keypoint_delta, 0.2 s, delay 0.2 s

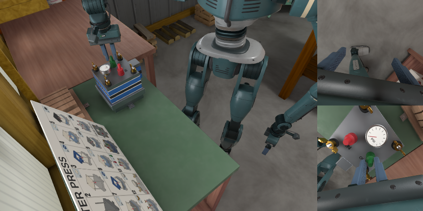R -223 486 688, 1 100 1, -100 1 -10, 20. L 521 1037 582, 0 100 1, -61 1 -80, 110. Camera 1533, -5 75 65, 100 7 0

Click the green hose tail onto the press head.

R505470515500500501500500501 L500500500
